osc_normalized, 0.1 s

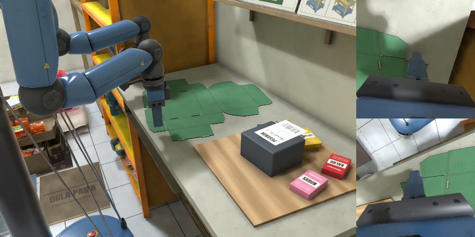R 334 -155 913, -1 -4 -100, 35 94 -4, 0. L 470 209 912, 1 2 -100, 34 94 3, 0. Base. Camera -18 -949 1401, 41 77 -48, 86 -50 -6

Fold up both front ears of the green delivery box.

[-0.001, 0.006, -0.002, 0.000, 0.000, 0.000, 1.00, 0.000, 0.000, 0.000, 0.000, 0.000, 0.000, 1.00, 0.000, 0.000, 0.000]
